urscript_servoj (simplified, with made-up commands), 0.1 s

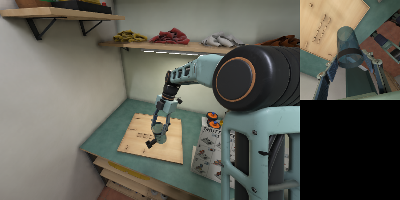R joints -20 25 8 94 11 70 55, 419 262 285, -23 15 -96, -53 -85 0, 71. Torso joints 401. Base. Camera 3 165 756, 78 28 -56, 33 -94 0
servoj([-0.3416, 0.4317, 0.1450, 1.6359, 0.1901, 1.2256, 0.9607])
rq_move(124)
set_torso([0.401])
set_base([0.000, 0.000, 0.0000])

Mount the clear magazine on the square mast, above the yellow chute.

servoj([-0.4182, 0.3842, 0.0338, 1.6667, 0.2211, 1.1865, 1.0832])
rq_move(142)
set_base([0.000, 0.000, 0.0001])
